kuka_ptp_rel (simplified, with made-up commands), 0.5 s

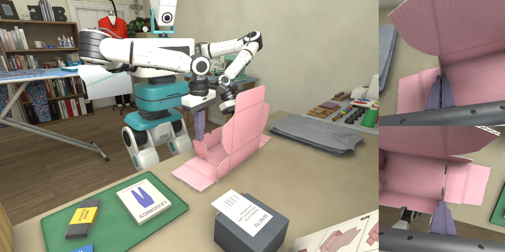R joints 105 33 -108 98 -77 77 -124, 464 -127 877, -1 6 -100, 10 -99 -6, 0. L joints 106 27 -129 120 -138 63 -69, 513 115 826, 64 -2 -77, -3 -100 0, 2. Torso joints 301. Base. Camera 944 -595 1213, -69 60 -40, 66 75 0

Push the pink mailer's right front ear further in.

R: PTP_REL {A1 -2.90, A2 -2.31, A3 -0.46, A4 -4.72, A5 -1.19, A6 -1.36, A7 -2.21}
L: PTP_REL {A1 -0.04, A2 -0.09, A3 0.00, A4 -0.26, A5 0.17, A6 -0.16, A7 -0.17}
L: GRIP(0.3)
